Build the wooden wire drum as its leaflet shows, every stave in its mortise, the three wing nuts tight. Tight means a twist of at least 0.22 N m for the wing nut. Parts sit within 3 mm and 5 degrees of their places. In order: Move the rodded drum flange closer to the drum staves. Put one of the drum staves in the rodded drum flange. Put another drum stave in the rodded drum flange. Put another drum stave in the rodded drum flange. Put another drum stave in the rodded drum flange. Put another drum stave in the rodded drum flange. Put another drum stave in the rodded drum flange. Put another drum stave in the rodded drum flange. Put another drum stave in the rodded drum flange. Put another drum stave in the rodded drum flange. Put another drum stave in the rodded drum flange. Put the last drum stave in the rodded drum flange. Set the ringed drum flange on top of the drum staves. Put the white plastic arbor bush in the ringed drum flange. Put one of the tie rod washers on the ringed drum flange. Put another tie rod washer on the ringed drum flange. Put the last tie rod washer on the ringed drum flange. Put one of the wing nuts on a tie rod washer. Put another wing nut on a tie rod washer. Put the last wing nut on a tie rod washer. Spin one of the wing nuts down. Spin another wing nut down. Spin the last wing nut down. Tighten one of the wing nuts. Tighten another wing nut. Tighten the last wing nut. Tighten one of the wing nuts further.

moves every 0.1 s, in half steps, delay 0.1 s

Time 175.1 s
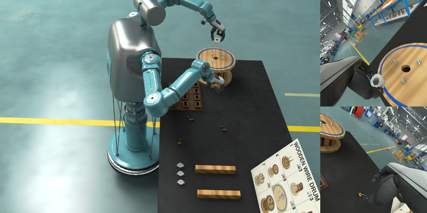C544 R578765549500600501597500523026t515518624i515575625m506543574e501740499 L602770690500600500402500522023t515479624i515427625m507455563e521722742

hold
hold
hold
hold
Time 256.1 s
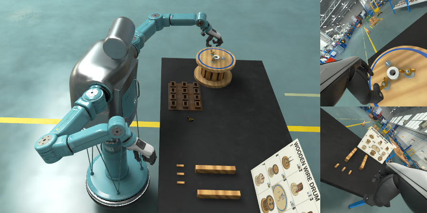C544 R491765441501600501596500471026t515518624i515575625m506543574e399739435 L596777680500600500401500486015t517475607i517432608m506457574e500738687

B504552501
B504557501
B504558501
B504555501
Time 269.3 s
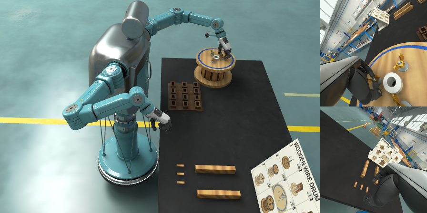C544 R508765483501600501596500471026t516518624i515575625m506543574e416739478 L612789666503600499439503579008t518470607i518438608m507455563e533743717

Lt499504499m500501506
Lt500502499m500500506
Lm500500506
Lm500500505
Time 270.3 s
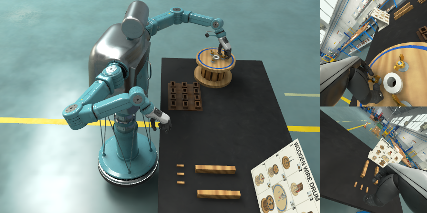C544 R508765483501600501596500471026t515518624i515575625m506543574e416739478 L612789666504600499439503579015t517475606i517431608m506457573e533743717

R500472500e487440506 L498472499501500498500e498506496
R497456501e486422508 L498454499e498502492
R497452501e489426507 L499452502m501500500e498496487
R500454500e492430505 L500456500e500492486
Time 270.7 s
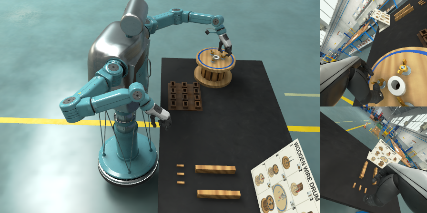C544 R507757483501600500596500471026t516518624i515575625m506543574e413725479 L612781666504600499439503579016t517475606i517431608m506457575e533743715

R503458499e492430505 L502460501e501490484
R503468499e491430506 L502468501m500500499e500494481
R500484500e493438507 Le500504481
R500496500e494464506 L501498498
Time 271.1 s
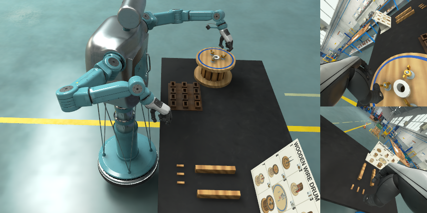C544 R507750483500600500596500471026t515518624i515575625m506543574e412711480 L612774666504600499439503579016t517475606i517431608m506457574e533742712

Re498488503
hold
hold
L499498502
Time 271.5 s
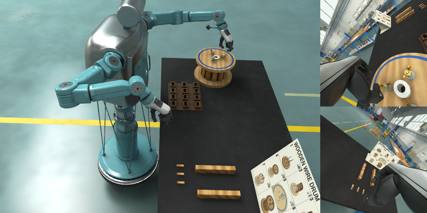C544 R508750483500600501596500471026t515518624i515575625m506543574e412709480 L612775666504600500439503579016t517475606i517431608m506457574e533742711

B500502500
B503511500
L502500501499500502500 B507525500
B509535500
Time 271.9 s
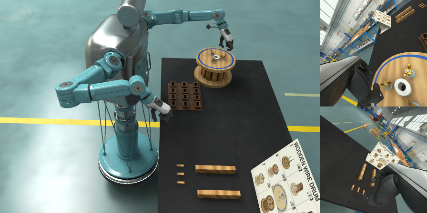C544 R509750485501600501596499471026t515518624i515575625m506543574e413709482 L613774668504600500439503579016t517475606i517431608m506457574e534742713

B508534500
L499500502 B505522500
hold
hold
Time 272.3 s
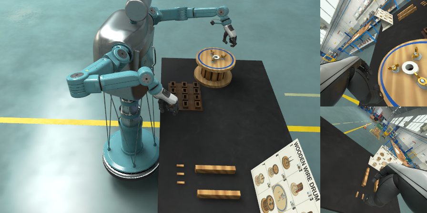C544 R516750498500600500596500471026t516518624i515575625m506543574e420709494 L621775681503600499439503579016t517475606i517431608m506457574e541742725

R499502494
hold
hold
hold
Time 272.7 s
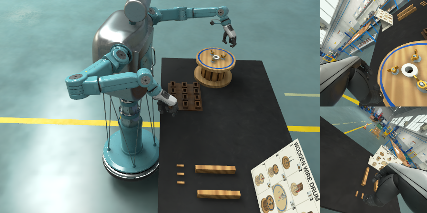C544 R515750496501600500596500471026t516518624i515575625m506543574e420710493 L620775679504600499439503579016t517475606i517431608m506457574e541742724

hold
Lt502499501i500498501m500500501
Lt523487503i499484508m499498514
Lt542468496i501458507m498476543
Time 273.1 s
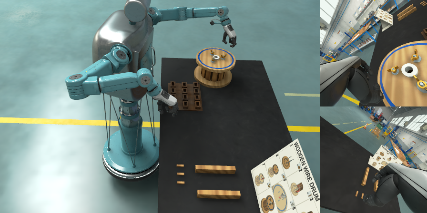C544 R515750496501600501596500471026t516518624i515575625m506543574e420710493 L620774679504600499439503579015t519474607i517430609m506457575e541742724

Lt545451483i503437491m497425546
Lt524443470i508449484m499396510
Lt496450469i508474487m500418483
Lt488470480i507491492
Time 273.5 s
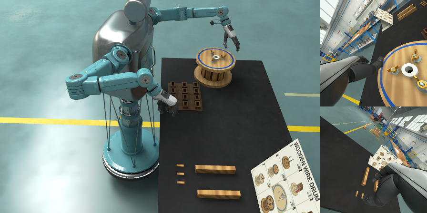C544 R515750496501600501596500471026t516518624i515575625m506543574e420710493 L620774679504600499439503579037t570418588i522364604m503368619e541742724

Lt494488489i502498498m501495496
Lt498503503i495517514m500519513
Lt495519512i491551528m499566519
Lt484534514i492578523m501596487
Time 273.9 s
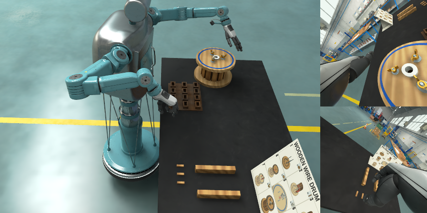C544 R515750496501600501596500471026t516518624i515575625m506543574e420710493 L620774679504600499439503579019t559401577i522370610m504364616e541742724

Lt472543504i497572508m502579459
Lt471537495i501542497m504537457
Lt480524494i501516497
Lt489513496i501505499m500502493
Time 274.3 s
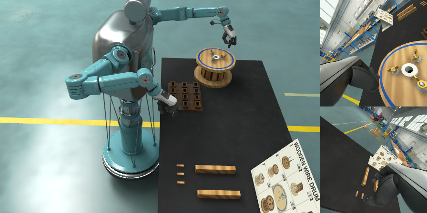C544 R515750496501600501596500471026t516518624i515575625m506543574e420710493 L620774679504600499439503579000t527450583i517449625m506456580e541742724

Lt496504498i501504499m500501494
L493502493500504500500t498502499i500502500
L475508480501514503500t499501499i500501500m500500497
L461518469501522506500t499501499
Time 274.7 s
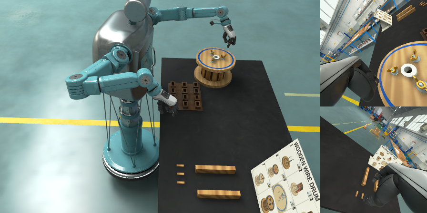C544 R515750496501600501596500471026t515518624i515575625m506543574e420709493 L619775678503600499441503580000t522455581i517452625m506457575e541742725

L455530463501524506500
L463538468501520503500
L480536483501510503500
L501526494
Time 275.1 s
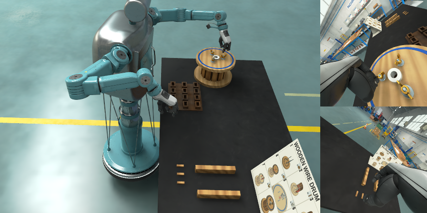C544 R515750496501600501596500471026t516518624i515575625m506543574e420710493 L610782672500600500453500588000t522456580i517452625m506457574e539746725

L524514496
L536504487
L533500473
L519500462
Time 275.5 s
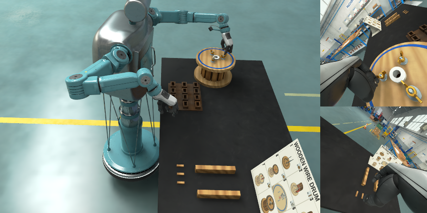C544 R515750496501600500596500471026t515518624i515575625m506543574e420710493 L616784669499600500453500588000t522456580i518455624m506457574e543747719

L500500458i499498501
L482500461
L466500472i499497501
L460500489
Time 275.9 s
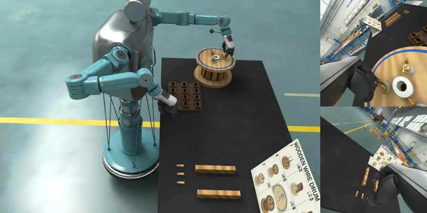C544 R515750496500600500596500471026t516518624i515575625m506543574e420710493 L615784662500600500453500588000t522456580i517453624m506457574e544748717

L459500510
L468500518
L481502512
hold
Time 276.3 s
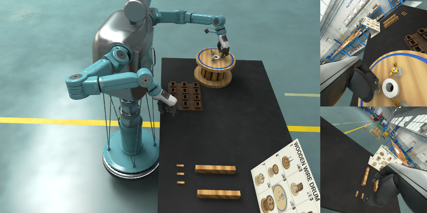C544 R515750496501600501596500471026t515518624i515575625m506543574e420710493 L607784663500600500453500588000t522456580i517449625m506457574e540748723

L500500500i500502499
hold
Li500503499
Li501505499
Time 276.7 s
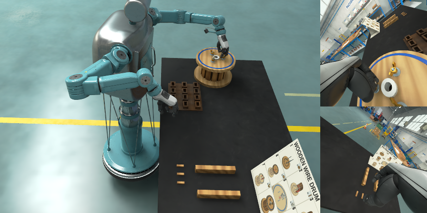C544 R515750496501600501596500471026t516518624i515575625m506543574e420710493 L607784663500600500453500588000t522456580i517450625m506457574e539748724

L501500510i501506498
L499500528i501504499
L505500541i500501500
L518500539
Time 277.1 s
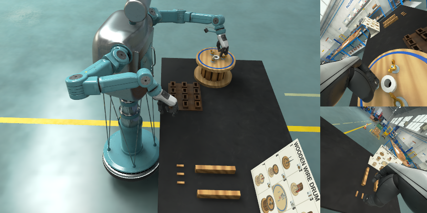C544 R515750496501600501596500471026t515518624i515575625m506543574e420710493 L607784668500600500453500588000t521456580i517452625m506457574e538747726

L533500527
L541500509
L543500491
L533500473
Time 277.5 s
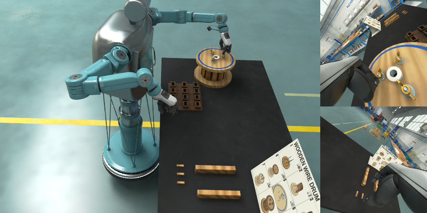C544 R515750496501600500596500471026t516518624i515575625m506543574e420709493 L614784671500600500453500588000t521456580i518455623m506457574e540747723

L517500461
L500502455
L482502461e499500502
L466500472i499497501
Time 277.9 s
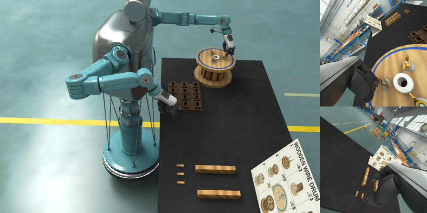C544 R515750496501600500596500471026t516518624i515575625m506543574e420710493 L616784664500600500453500588000t521456580i518456623m506457574e545748717

L457500490i499497501
L457500509i499496501
L467500527
L483502539
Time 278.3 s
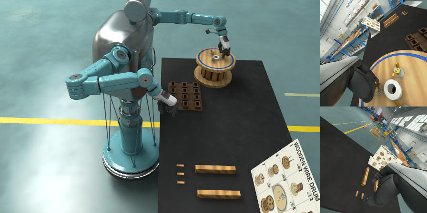C544 R515750496501600501596500471026t515518624i515575625m506543574e420710493 L608784663500600500453500588000t521456580i517451625m506457574e541748722

L501502543i499499500
L518502539
L533500527
L541500509
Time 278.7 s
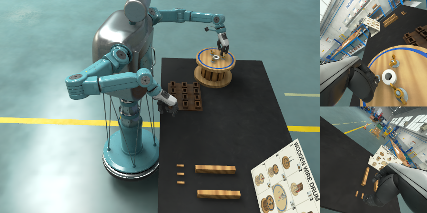C544 R515750496501600501596500471026t515518624i515575625m506543574e420710493 L610784671500600500453500588000t521456580i517453624m506457574e539747725

L543500491
L534500472i499496501
L518500459
L500500455
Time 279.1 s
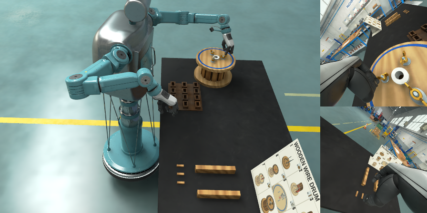C544 R515750496501600500596500471026t516518624i515575625m506543574e420710493 L617784668500600500453500588000t521456580i518455624m506457574e543747719

L482500461
L465502473
L456502492i499495502
L457500509i499494502
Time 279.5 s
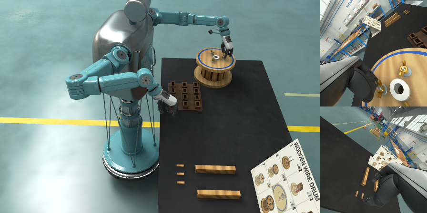C544 R515750496501600501596500471026t515518624i515575625m506543574e420710493 L611784661500600500453500588000t521456580i517452625m506457574e542748720

L469500528
L483500539
L501502543i500500499
L521502539
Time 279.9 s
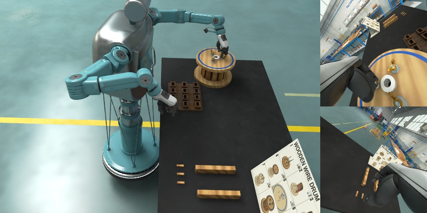C544 R515750496501600501596500471026t515518624i515575625m506543574e420710493 L607784667500600500453500588000t521456580i516445626m506457574e538747725

L534502528500500500500i500503499
L545500511i500503499
L545498492
L534500472
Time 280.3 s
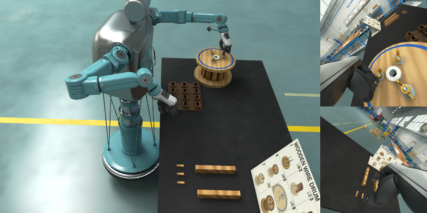C544 R515750496501600500596500471026t516518624i515575625m506543574e420710493 L615784671500600500453500588000t521456580i518454624m506457574e542747721

L517500461i499498500
L499500457
L482500461i499497501
L466502472i499494502e487498518
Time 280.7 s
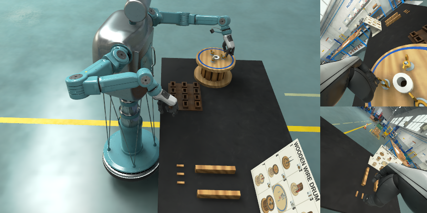C544 R515750496501600500596500471026t515518624i515575625m506543574e420710493 L615784663500600500453500588000t521456580i518455623m506457574e544748717

L459502491i499496501
L458500511i499496501
L467500527
L483502539i499497501
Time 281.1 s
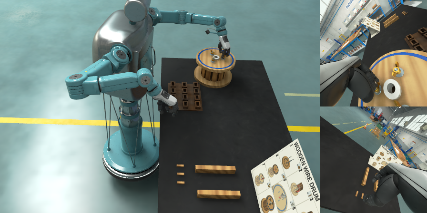C544 R515750496501600501596500471026t516518624i515575625m506543574e420709493 L608784664500600500453500588000t521456580i517451625m506457574e539747724

L501502543
L521500539i500499500
L535500527i500501499
L544500508i500503498
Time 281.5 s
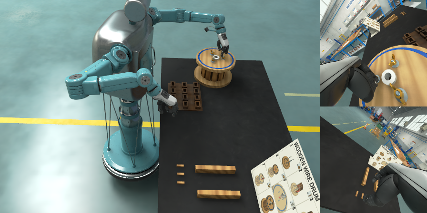C544 R515750496501600501596500471026t516518624i515575625m506543574e420709493 L610785671500600500454500589000t521456580i517450625m506457574e539747725

L540500499i500502499
L524502496
Li498492503
Li498492503
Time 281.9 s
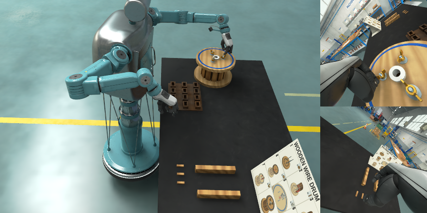C544 R515750496501600500596500471026t516518624i515575625m506543574e420709493 L615785671500600500453500588000t521456580i518455623m506457574e542747721

hold
hold
hold
L504502498
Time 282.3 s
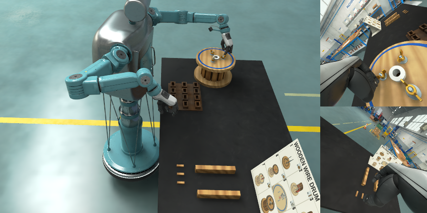C544 R515750496501600501596500471026t516518624i515575625m506543574e420709493 L615784671500600500453500588000t521456580i518454623m506457574e542747721

L504498498
L503478499
L496458502
L466460521i500499501
L434478542i500501500
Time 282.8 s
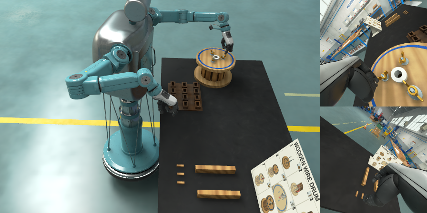C544 R515750496500600501596500471026t516518624i515575625m506543574e420709493 L614779671500600500453500588000t521456580i517448625m506457574e540745724

L428502547i501503499
L441522539i500503499
L467532519
L488530504
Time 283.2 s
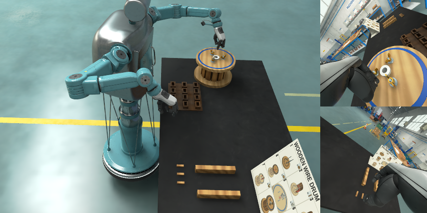C544 R515750496501600501596500471026t516518624i515575625m506543574e420709493 L601781680500600500453500588000t521456580i517454624m506457574e529742735

L501518484
L502506466
L489500460
L473500467
